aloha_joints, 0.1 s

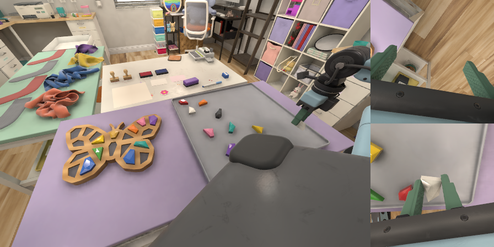R joints 107 132 -81 120 -82 82 3, 179 -609 77, 1 1 -100, -25 -97 -1, 29. L joints 15 126 40 110 128 -94 39, 413 336 286, 0 0 -100, 0 100 0, 110. Torso joints 330. Base. Head -43 46. Camera 197 -55 432, 51 -47 -72, -68 -73 0
[0.260, 2.199, 0.698, 1.918, 2.238, -1.632, 0.683, 1.00, 1.867, 2.302, -1.415, 2.091, -1.428, 1.439, 0.048, 0.27, 0.330, 0.000, 0.000, 0.000, -0.749, 0.800]

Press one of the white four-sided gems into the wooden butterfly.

[0.261, 2.197, 0.698, 1.918, 2.238, -1.633, 0.683, 1.00, 1.842, 2.152, -1.350, 2.127, -1.446, 1.464, 0.268, 0.19, 0.329, 0.000, 0.000, 0.000, -0.747, 0.800]
